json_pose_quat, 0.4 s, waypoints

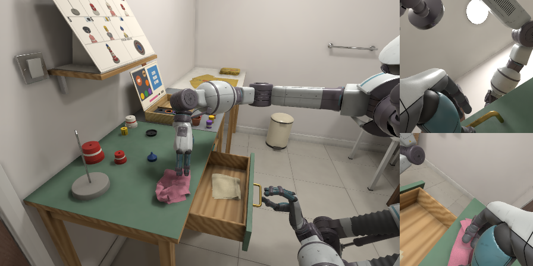R 800 71 848, -1 -1 -100, -15 99 -1, 44, tips 21 26 153, 30 90 155, 6 90 155. L 472 9 718, 98 1 18, 18 0 -98, 26, tips 21 -35 153, 30 -81 154, 6 -81 155. Base. Camera 611 691 1359, 19 -85 -49, -97 -24 3
{"right": {"position": [0.800, 0.071, 0.848], "rotation": [0.005, 0.076, -0.997, 0.005], "gripper": 0.044, "thumb": [0.021, 0.026, 0.153], "index": [0.030, 0.090, 0.155], "middle": [0.006, 0.090, 0.155]}, "left": {"position": [0.472, 0.009, 0.718], "rotation": [0.543, -0.456, 0.452, -0.542], "gripper": 0.026, "thumb": [0.021, -0.035, 0.153], "index": [0.030, -0.081, 0.154], "middle": [0.006, -0.081, 0.155]}, "base": [0.000, 0.000, 0.000]}

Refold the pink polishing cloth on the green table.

{"right": {"position": [0.795, 0.061, 0.824], "rotation": [0.007, 0.089, -0.996, 0.004]}, "left": {"rotation": [0.543, -0.457, 0.453, -0.539], "thumb": [0.022, -0.035, 0.153], "middle": [0.006, -0.081, 0.153]}}
